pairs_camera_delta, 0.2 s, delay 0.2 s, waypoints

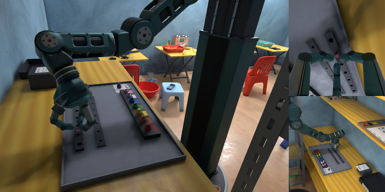R -200 95 565, -5 88 46, -85 -28 45, 19, tips 0 -18 137, 16 9 137, -16 9 137. Base. Camera 394, 5 -89 -46

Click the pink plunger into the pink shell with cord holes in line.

position x=-1 y=+6 z=+2 rotation rx=+0.1 ry=+0.3 rz=+0.2 grip=-3 thumb thumb_x=+0 thumb_y=+2 thumb_z=-1 index index_x=-1 index_y=-1 index_z=-1 middle middle_x=+1 middle_y=-1 middle_z=-1 | base forward=+0 left=+0 turn_left=+0.0
